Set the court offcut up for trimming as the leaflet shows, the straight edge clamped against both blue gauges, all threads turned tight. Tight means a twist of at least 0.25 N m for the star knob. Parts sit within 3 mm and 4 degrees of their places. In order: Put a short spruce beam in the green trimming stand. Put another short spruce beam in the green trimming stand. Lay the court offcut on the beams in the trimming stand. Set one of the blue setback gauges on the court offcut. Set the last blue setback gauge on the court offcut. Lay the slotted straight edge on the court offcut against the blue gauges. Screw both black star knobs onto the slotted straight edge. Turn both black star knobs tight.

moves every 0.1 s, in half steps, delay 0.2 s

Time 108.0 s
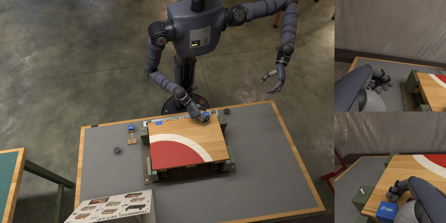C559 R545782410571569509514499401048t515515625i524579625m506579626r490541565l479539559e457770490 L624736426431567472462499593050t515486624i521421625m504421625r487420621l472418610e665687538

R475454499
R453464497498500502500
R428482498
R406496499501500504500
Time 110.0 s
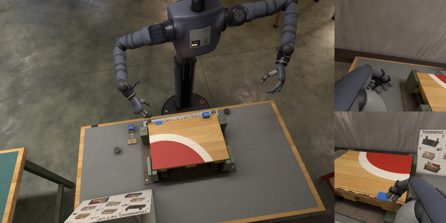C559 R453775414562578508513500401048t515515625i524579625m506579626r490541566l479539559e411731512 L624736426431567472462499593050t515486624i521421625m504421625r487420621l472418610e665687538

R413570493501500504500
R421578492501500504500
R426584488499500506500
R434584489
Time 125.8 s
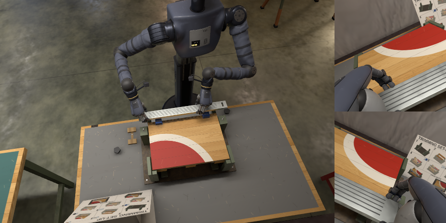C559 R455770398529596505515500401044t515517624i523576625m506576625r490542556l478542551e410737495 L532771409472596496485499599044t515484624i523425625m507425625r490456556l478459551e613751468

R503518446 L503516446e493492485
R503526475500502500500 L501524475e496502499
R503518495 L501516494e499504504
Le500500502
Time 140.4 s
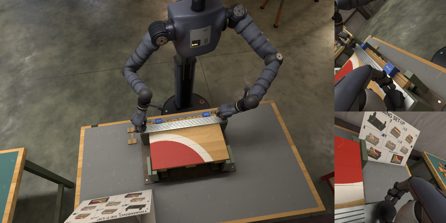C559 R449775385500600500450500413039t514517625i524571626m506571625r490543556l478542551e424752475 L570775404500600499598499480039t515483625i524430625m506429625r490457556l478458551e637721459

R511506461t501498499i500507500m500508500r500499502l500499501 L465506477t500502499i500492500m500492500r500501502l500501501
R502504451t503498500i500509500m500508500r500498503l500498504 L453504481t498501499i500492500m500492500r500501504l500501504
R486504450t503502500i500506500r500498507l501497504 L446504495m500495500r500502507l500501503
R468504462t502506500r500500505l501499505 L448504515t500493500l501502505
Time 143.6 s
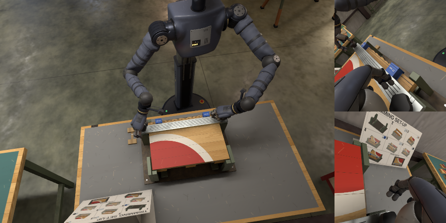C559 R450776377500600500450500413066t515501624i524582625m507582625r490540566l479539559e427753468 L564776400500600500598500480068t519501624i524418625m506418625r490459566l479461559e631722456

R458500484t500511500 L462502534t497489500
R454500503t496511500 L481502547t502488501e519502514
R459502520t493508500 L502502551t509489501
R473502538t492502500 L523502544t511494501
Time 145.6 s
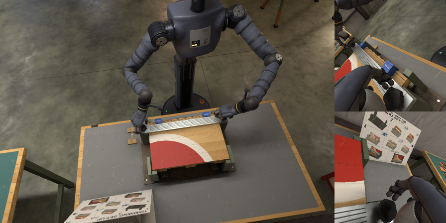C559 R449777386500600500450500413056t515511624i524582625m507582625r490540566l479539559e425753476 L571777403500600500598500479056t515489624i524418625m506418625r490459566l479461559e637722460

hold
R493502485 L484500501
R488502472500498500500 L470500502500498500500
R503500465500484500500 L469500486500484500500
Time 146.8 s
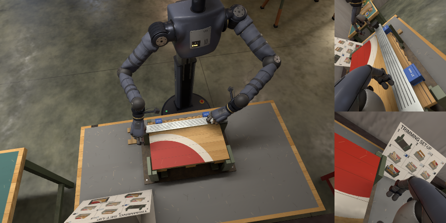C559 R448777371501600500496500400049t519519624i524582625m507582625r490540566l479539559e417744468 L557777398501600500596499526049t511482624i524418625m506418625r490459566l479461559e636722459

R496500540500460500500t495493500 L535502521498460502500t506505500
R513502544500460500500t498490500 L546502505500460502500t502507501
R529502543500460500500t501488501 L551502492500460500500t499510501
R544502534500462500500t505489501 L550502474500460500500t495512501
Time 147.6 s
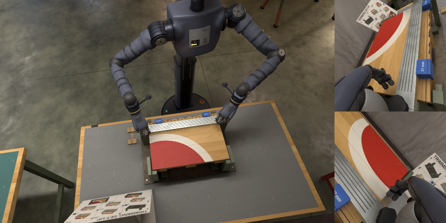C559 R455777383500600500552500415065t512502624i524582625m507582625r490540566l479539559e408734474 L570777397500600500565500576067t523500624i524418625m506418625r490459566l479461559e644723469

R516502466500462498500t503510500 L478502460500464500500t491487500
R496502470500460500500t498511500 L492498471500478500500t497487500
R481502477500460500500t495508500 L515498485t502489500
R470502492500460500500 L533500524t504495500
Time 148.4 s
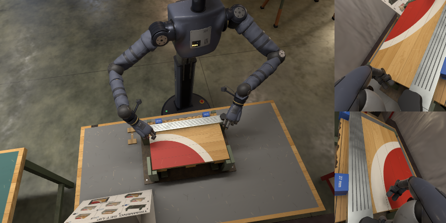C559 R456777377500600500590500457043t513524623i524582625m507582625r490540566l479539559e410730460 L575778398500600500544500590054t514487624i524418625m506418625r490459566l479461559e646726473

R464504524t505483501
R480500524t505491500 L498500502
R498498531t504501500
R502500522t503505500
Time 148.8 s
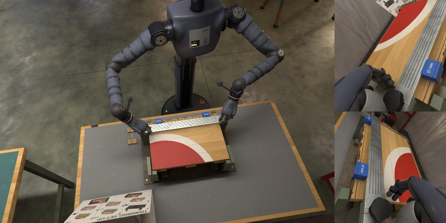C559 R448777383500600500594500467061t512506624i524582625m507582625r490540566l479539559e407728464 L571777403500600500545500589056t515489625i524418625m506418625r490459566l479461559e646727474

R502500508
hold
hold
R500502500502454500500t500505500i500496500m500496500 L500500500500462500500t500496500i500504500m500504500e487516495
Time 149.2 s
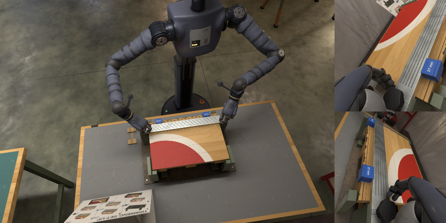C559 R449777386500600500594500467057t515510624i524582625m507582625r490540566l479539559e406727467 L571777403500600500545500589056t515489625i524418625m506418625r490459566l479461559e646727474

R500502502500408500500t500506500i500495500m500495500 L500500502500426500500t500495500i500505500m500505500
R499498496500392500500 L500500500500412500500t500495500
R500500498502398500500t500504500 L500500498500410500500t500492499i499504500m500503500
R500498498502436500500t501514498i499493499m500494499r500500498l500501498 L500500498500410498500t500499500i500501500m500501500e432540467
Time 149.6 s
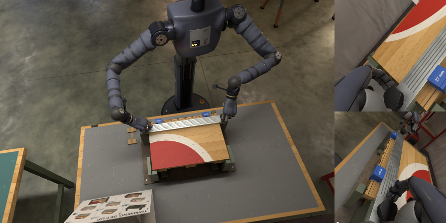C559 R449778386500600500598500521047t515515624i524578626m507578625r490540566l479539559e411728453 L571777403500600500503500600047t515485625i524423625m506422625r490459566l479461559e640733472

R500498502500476500500t500504500i500495500m500496500r499500500l500500501 L500500500500418498500t500493499i499504500m500504500
Rt500498501i500495500m500496501l500500501 L498498502500448498500t501484497i499509499m500509498r500500497l501499498
R501500504500508500500t500505500m500499500r500500501l500500501 L498498502500480498500t503471492i499514497m500514496
R502500502500544500500t502520496i499492498m499493498r500501498l500500498 Lt504471492i499514497m500513496r500500497l501500497
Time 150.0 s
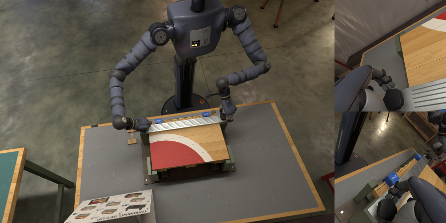C559 R449778386500600500588500548040t515519624i524573625m507574625r490540566l479539560e415728447 L571778403500600500450500586038t514480624i523427625m506426625r490459565l479461559e627741467

R500500500500582500500t503532491i498487496m499487495r500500497l501500497 L502498498500508500500i499515497m500514496r500500497l500500498
R500500500500600500500t503525494i498490498m500490497r500500497e456488584 L502498498500542500500t504474493i498513497m500512497l500500498
R500498500500604500500t503525493i498487497m500488496r500500497l501501497 L500498498500578500500t503477494i499511498m500510498r500500497l500500498
R502498500500602500500t503522494i499488498m500489497r500500497 L500500500500596500500t503481495i499509498m500507498r500500497l501499498e576452532
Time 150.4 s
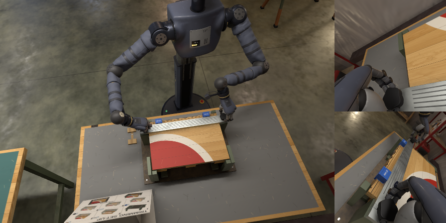C559 R449778386500600501600500508036t514522624i524572625m506572625r490540564l479539557e410727454 L571778403500600500454500589035t514479624i524428625m506428625r490460562l479461556e627741466

R502500500500602500500t503520496i499489498m500491498l500500498e481498579 L500500500500600502500t502485497i499507499m500505499l501499498
R502500500498600500500t503518496i499492498m500492498r500500497l500500498e503530573 L500500500500596502500t502488498i499506499m500504499r500499497l500499498
R500500500498598500500t504514497i499494499m500494499l500500498e523556563 L500500500500592502500t501490498i499505499m500503499l500500498
R500500498498592500500t505511498i499496499m500495499r500501497l500501498 L500500500500588502500t500491498i500504499l500499498e529442494
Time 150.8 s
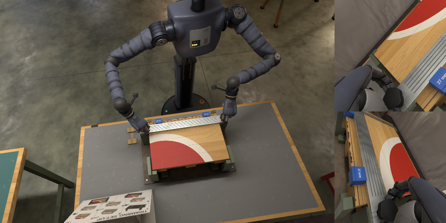C559 R449778386500600501571501430036t512521624i524571625m506572625r490540560l479540554e404727475 L571778403501600501531499595037t515479624i523428625m506428625r490459558l479460553e644728473

R498500498500584500500t507509499m499496499l500501498e536558527 L500500500498580502500m500503499r500499499
R498500498500580500500t507508499i499497499r500501498 L500498500498576502500t500490498i500506499m500504499l500499499
R495500497500580502500t507508499m499493498r500501498 L498498500500576500500t500486498i499508499m500506499r500499499
R493500497500582502500t507510499i498496500m499492498l500501499 L498498500500576500500t500484497i499510498m500508498r499499499
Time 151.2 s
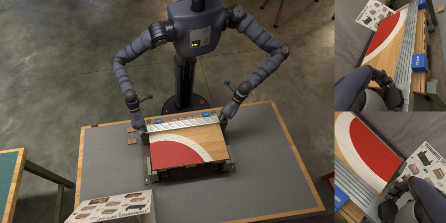C559 R450778386501600500515500401037t512521624i525571625m507575625r490541558l478541552e412740482 L571778403500600500581500559037t515479624i524427625m506427625r490458557l479459551e648718471

R500500500500588500500t507512498i498493499r500501499 L498498500500582500500
R504500501500596500500m500496499r500502499 L500500500500592500500t500485497i499507498m500505498
R506500499500602500500t510511499i498494499 L500500500502598500500t500487498i499506499r500499500
R507500496502602500500t511508499m500501500 L500498500502600500500t500489498m500504499
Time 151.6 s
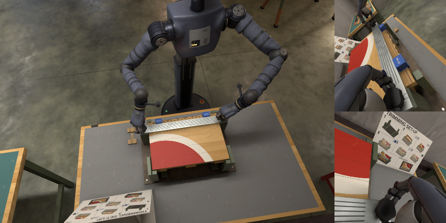C559 R448778386500600499451500413034t509522624i524572625m506569624r490542556l478542551e425753478 L571778403500600499600500501036t515479624i524428625m506428625r490458556l478458551e641718463

R505500497502574502500t509507499i499496499 L498498500500600500500e426488437
Rt510507499r500500501 L498500500500600500500t500489498e425476440
R504500499500508500500m500498500l501500501 L498498502500600500500t499490498i500506499m500504499
Rt512509499i498495499m500497499 L500498502500598500500e423476452
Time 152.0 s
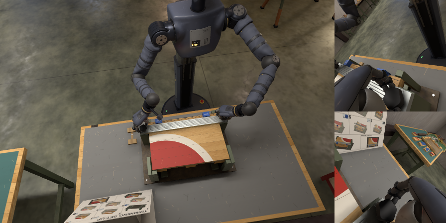C559 R448778386500600499415499448037t508521624i524572625m506572625r490543556l478542551e439761468 L571778403500600500574500432037t515479624i524427625m506428625r490457556l478458551e626716449

R504500497502500500500t512511499i498493499m500496500 L500498500500568500500t499490498i500505499m500503499
Rm500496499 L500498500500528498500i499504499
Rt513512498r499500499l500500499 L502498500500506498500
Rt512511498m500498499
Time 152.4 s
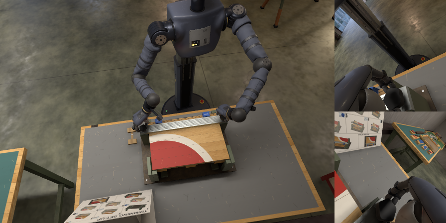C559 R448777386500600499414500449036t509521624i523572625m506571625r490543557l479542552e439761467 L571777403499600500533500406037t514480624i524428625m506428625r490457556l478458551e615713443

Rt510509499i499494499 Lt499491498
Rt505504500i499497500m500499500 Lt500496500i500502500m500501500
R505500495500498500500t500499500i500501500m500501500r501500501l500500501 L500500500t500501500i500499500m500499500
Rt500498500i500502500m500502500 Lt500502500i500498500m500498500
R504502497t501497500i500503500m500503500 Lt500503500i500497500m500497500
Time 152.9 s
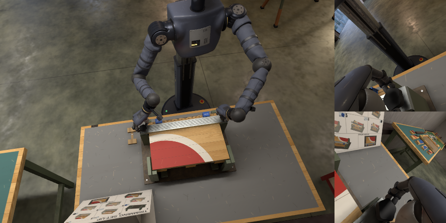C559 R448777386500600499414499449037t508520624i523573626m506571625r490543556l478542551e439760467 L571777403500600500533500406039t514481625i524427626m506427625r490457556l478458551e615713443

Rt501496500i500504500m500504500 L502500500t500503500i500497500m500496500
Rt501499500i500501500m500501500 Lt500501500i500499500m500498500r500501501l500500501
R502500500502470500500t502499500i500501500m500502500r500499501l501500501 L500500502500472500500i500499500m500499500r500502503l500501504
R500500500502430500500t504500500r499500503l500500501 L500500502500432500500t501500500r500501503l500501503
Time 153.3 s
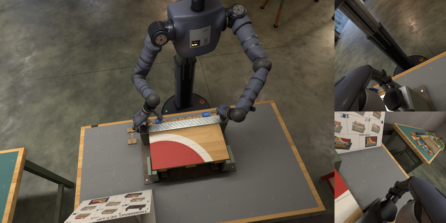C559 R449778386500600499414499448045t509517624i523577626m506575625r491543557l478542552e439760467 L571777403500600500533500406045t514484624i524424625m506424625r490457556l478458551e615713443

R499500504500406500500t505500501r500498506l501498503 L500500502500408500500i500499500r500502506l501502505e574514542
R501498504500400498500l500499503 L500500502500402500500r500501505l500500503
R502498502500398498500r500498503 L500498502500402502500r500500504l500500503
R500498500500398498500t501500500r500499503l500500502 L500500500498402502500r500500502l500500502e581506565
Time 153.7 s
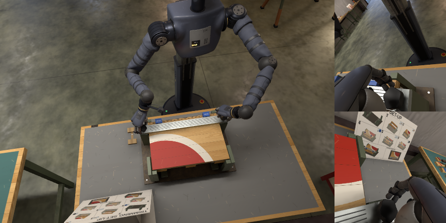C559 R449778386500600500461500408045t513517624i523577626m506576625r490541562l478540555e424752478 L571778403501600500581499441045t515483624i524423625m506424625r490460562l478460556e628716451

R500500500500400498500t501500500 L502500500498400500500r500500502
R500498500500402498500t501502500i500498500m500499500r500500503l501498504 L500500500500402500500
R498498498498430498500t501511500i500489500m500490500 L500500502500408502500r500500502l501500501
R497498496498468498500t501512500i500487500m500489500 L500500500498416502500
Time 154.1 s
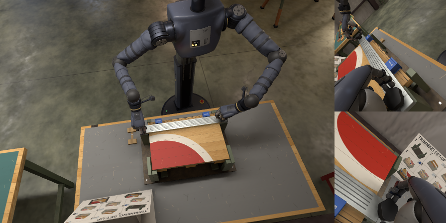C559 R449778386500600501535501406045t514517625i523577626m506576625r490540565l479540557e408734481 L571778403501600500599499512045t515484624i524423625m506424625r490460565l478460558e643716463

R500500500t500502500i500488500m500488500l500500501 L498500502498420502500e522516536
Rt500510497i499495498m500498498r500500499l500501500 L496500501500420500500l500501501e502558538
Rt501525493i499490496m500493496r500500497l500501498 L498500500500418500500e484590544
Rt503538488i498485495m500488494 L502500500500412500500e472586532
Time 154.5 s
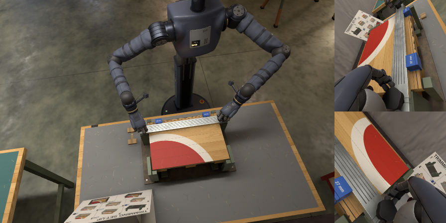C559 R449777385500600500547500412037t515518625i524570627m506570626r490540566l479539560e406731480 L571778403500600500574500567045t515484624i524423625m506424625r490459566l479460559e648721472

R500498502500504500500t503537488i498483495m500486495r500500497l501500497 L502500500500408500500t500497500i500503500m500503500
R500500500500530500500i498481495m500484494r500500497 L502500498500434498500t500495500i500505500m500505500
R500500500500564500500l501500498 L502500498500472498500t500495500i500505500
R500500500500584500500r500500497l500500498 Lt500494499i500502499m500502499
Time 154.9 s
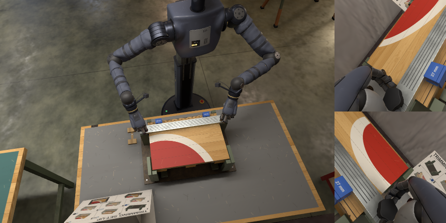C559 R449778386500600500539500408035t514521624i525571626m507572625r490540562l479539557e407733481 L571777403500600500523500597041t515482625i524426625m506426625r490460566l478461560e642735476

R498500498500586502500t510534489i496483495m498482494r500500497l500500498 L500502500500504500500t501485497i499505499m500505498r500500497l501499498
R495498497500560502500t514534488m498481493l500500498 L498502500502534500500t501477495i499509498m500509497
R494498499500526500500t516534488r500501497l500501498 L498500500502572498500m500509497r500500497l501500497
L498500500500590500500i499511498m500510497r500500497l501500497e532438487
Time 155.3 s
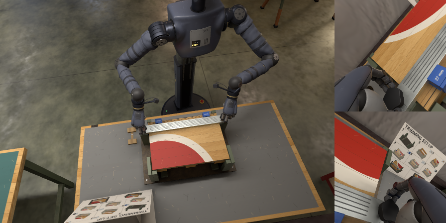C559 R450778386500600500486500401034t508522624i525569626m507573625r491540559l479540554e416745481 L571778403500600500531500595037t516479624i524427625m506428625r490459564l479460558e643734476

Rt515535488l500501498 L500500500498588502500t500481495i499510498r500500497
Rr499501499 L500500500500582502500t501483496i499509498m500508498r500500497l500500498
L498500500500582500500t500485497i499508499r500500497l500500498
L498500500500584500500t500486497m500507498l500500498
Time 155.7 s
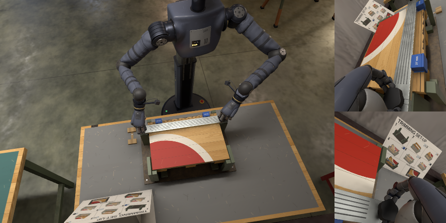C559 R449778386501600500483500401035t511522624i525570626m508573625r490541557l479541552e416745481 L571778403500600500582500557036t516479624i524428625m506428625r490460561l479460555e647723472

Rt514535487i496482494r500501499l500501499 L500500500500590500500t500486497i499507499r500499497l500499498
L498500500500598500500t500487498m500506499l500499498
L498500500500602500500t499488498i499507499
L498500500500604500500i499506499r500499498l500499499
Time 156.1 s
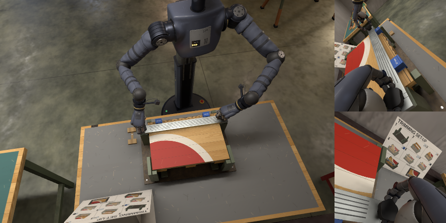C559 R449778386501600500483500401035t512522624i525570626m507572625r490542556l478542551e416745481 L571778403500600500600500493037t516479624i524427625m506428625r490459558l479460553e639722462

L498500502500604500500t499489498m500505499l500499499e423476432
L500500502500604500500t499490498i500505499r499499499
Rt514535487r500501500 L500500500500604498500m500504499r499498499e419470445
L500500502500604498500
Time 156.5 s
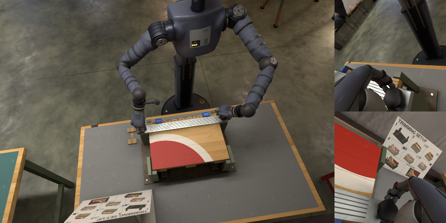C559 R449778386501600500484500401035t513521624i524570625m507572625r490542556l478542551e416745481 L571777403499600500566501425037t516480625i523427625m506428625r490458556l478459551e623718448

L502500502500604498500t497491498m501503499e432474465
L504500501500602500500t496490498i500507499e445462470
L504500501500574500500t494490498
L498500500500532500500t493490498m501506498
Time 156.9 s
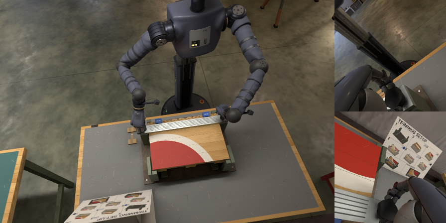C559 R449778386501600500484500401035t515521624i524571625m507572625r490543556l478542551e416745481 L571778403500600500495500400036t519479624i524428625m506428625r490457556l478458551e608712440

Lt490490498i500505499
hold
Lt494492499i500504499m501504499
Lt496496500i500502500m500502500
Lt500501500i500499500m500499500
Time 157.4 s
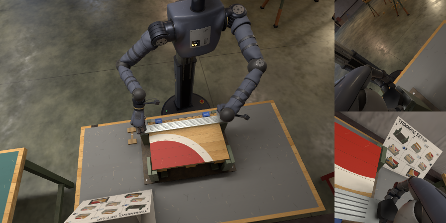C559 R449778386501600500484500401035t515521624i524571625m507572625r490543556l478542551e416745481 L571777403500600500481500402036t522478625i524428625m506427626r490457556l478458551e607710439

Lt499502500i500498500m500498500
Lt499503500i500497500m500497500
Lt499504500i500497500m500497500
R500498500 Lt499501500i500499500m500499500
L500500502500468500500t498501500i500499500m500499500r500501502l500501501
L500500502500424500500t496501500r500502504l501502503e538512515
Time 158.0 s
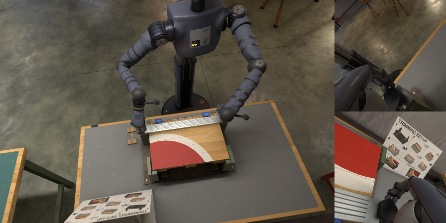C559 R449778386501600500484500401035t515521624i524571625m507572625r490543556l478542551e416745481 L571778403500600500481500402043t521482625i524424625m506424626r490457556l478458551e606710439

L504500499500400500500t496501500r501504505l501502505
L502500500500396500500t495498500i500502500m501502500r500502509l501502507
L500498502500426502500t497489500i500510500m501511500e557512529
L500498502500466502500t498487500i500512500m500512500
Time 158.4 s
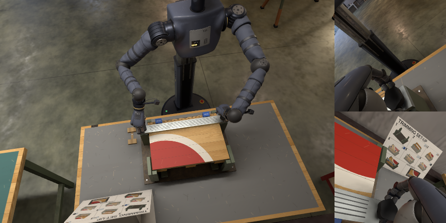C559 R449778386501600500484500401035t515521624i524571625m507572625r490543556l478542551e416745481 L571778403500600500537500407044t518483625i524424625m506424626r490460560l479461555e617714444

Lt500498500
L500500500498500500500t502484496i498505498m499506497r500499499l500499499
Rt513536487m498483494 Lt503470490i497510496m499511494r500500497l501500498
L502502498500504500500t504461486i497513495m499514493l501500497
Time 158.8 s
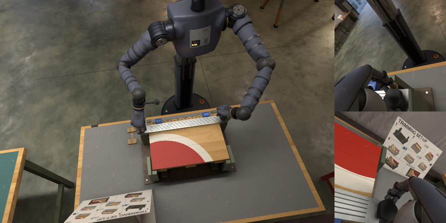C559 R449778386501600500484500401035t515521624i524571625m507572625r490543556l478542551e416745481 L571777403500600501558501419038t515482626i525430626m506429627r490460566l479461559e621714446

L500500498500524500500t504464488i498515496r500500497l501499497
L498498500500552500500t504464487i498518495m500518493r500500497l501499497
L498498502500570500500t502465488i498519495r500500497
L500498502500574498500r500500497l500500498e452482477
